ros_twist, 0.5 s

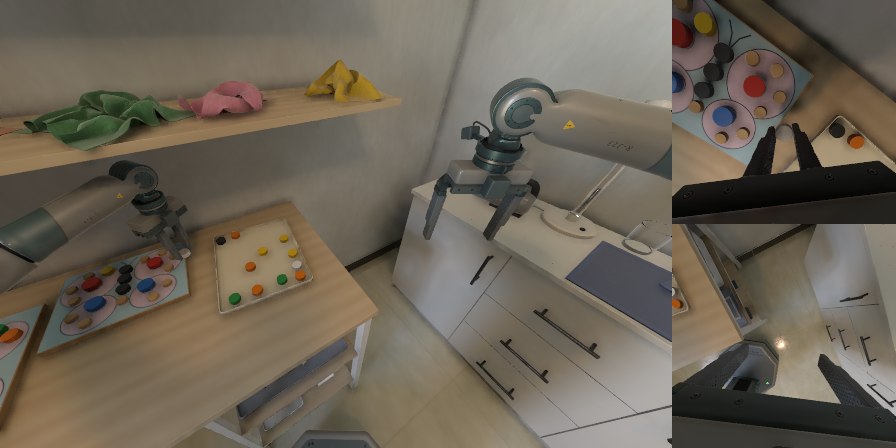R 515 -271 240, 0 0 -100, 0 -100 0, 128. L 611 487 64, 0 0 -100, 96 -27 0, 30. Base. Camera 140 2 585, 76 1 -65, 1 -100 0

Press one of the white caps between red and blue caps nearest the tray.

right_twist: {linear: {x: 0.000, y: 0.000, z: 0.000}, angular: {x: 0.00, y: 0.00, z: 0.00}}
right_gripper: {position: 0.128}
left_twist: {linear: {x: -0.045, y: 0.067, z: -0.012}, angular: {x: 0.00, y: 0.00, z: -0.15}}
left_gripper: {position: 0.000}
cmd_vel: {linear: {x: 0.000, y: 0.000}, angular: {z: 0.000}}
